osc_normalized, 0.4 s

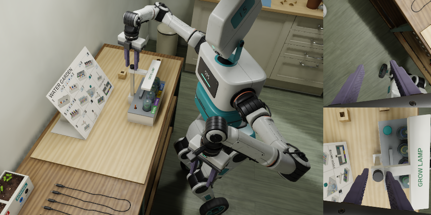R 440 -259 275, 0 0 -100, -71 70 -1, 40. L 350 441 291, 0 0 -100, 51 -86 0, 60. Base. Camera 684 875 1148, -25 -66 -71, -95 29 6

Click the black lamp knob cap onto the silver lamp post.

[-0.012, 0.006, 0.111, 0.000, 0.000, 0.000, -0.25, 0.000, 0.000, 0.000, 0.000, 0.000, 0.000, 0.06, 0.000, 0.000, 0.000]
